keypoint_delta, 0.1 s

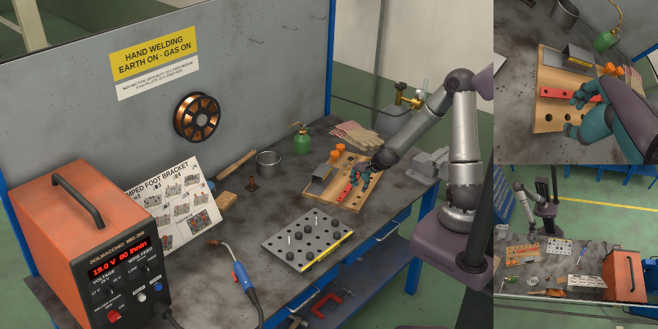R 392 1229 1604, -1 100 1, -52 -1 86, 31, tips 15 24 124, 23 70 126, 7 69 125, -10 40 66, -21 39 60. Base. Camera 1332, -3 57 82, 100 5 0

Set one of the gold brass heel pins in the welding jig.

R531500556501500498502499508t500499500i500500500m500500500r500500499l500500500
